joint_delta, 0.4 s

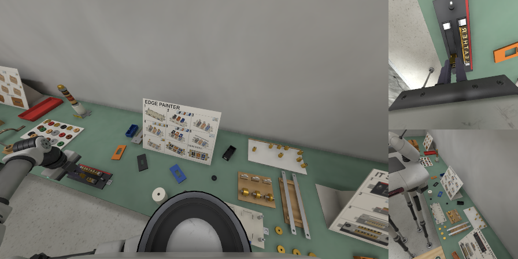R joints -105 93 102 80 85 79 130, 490 536 86, 1 -1 -100, 97 -25 1, 12. Torso joints 667. Base. Head 0 49. Camera 248 0 676, 66 0 -75, 0 -100 0

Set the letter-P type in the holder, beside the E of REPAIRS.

R510487509480511488520488 B500500500 E500500
